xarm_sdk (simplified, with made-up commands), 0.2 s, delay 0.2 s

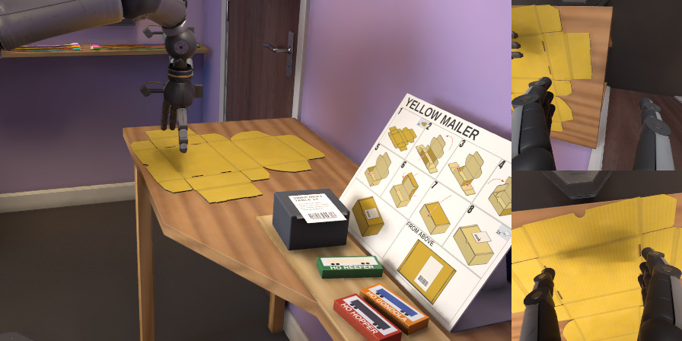R 547 56 892, -3 5 -100, 2 100 5, 126, tips 0 -75 145, 23 74 147, 0 74 147, -23 74 147. L 609 361 980, 0 -19 -98, -1 98 -19, 126, tips 0 76 145, 23 -74 147, 0 -74 147, -23 -74 147. Base. Camera 258 -1339 1386, 31 87 -38, 95 -32 5
right.set_servo_cartesian([546.6, 55.6, 892.4, 177.0, -1.6, 179.1])
right.set_gripper_position(850)
right.move_thumb(0.0, -75.2, 145.3)
right.move_index(23.0, 73.7, 146.7)
right.move_middle(0.0, 73.7, 146.7)
right.move_ring(-23.0, 73.7, 146.7)
left.set_servo_cartesian([609.4, 360.6, 980.0, -169.2, -0.1, -179.6])
left.set_gripper_position(850)
left.move_thumb(0.0, 75.7, 144.9)
left.move_index(23.0, -74.1, 146.5)
left.move_middle(0.0, -74.1, 146.5)
left.move_ring(-23.0, -74.1, 146.5)
base.move(0.0, 0.0, 0.0)

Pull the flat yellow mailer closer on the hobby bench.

right.set_servo_cartesian([550.3, 69.2, 891.5, 178.4, -1.4, 179.6])
right.set_gripper_position(846)
right.move_thumb(0.0, -75.2, 145.2)
right.move_index(23.0, 73.6, 146.8)
right.move_middle(0.0, 73.6, 146.8)
right.move_ring(-23.0, 73.6, 146.8)
left.set_servo_cartesian([609.4, 358.7, 980.8, -169.3, -0.2, -179.6])
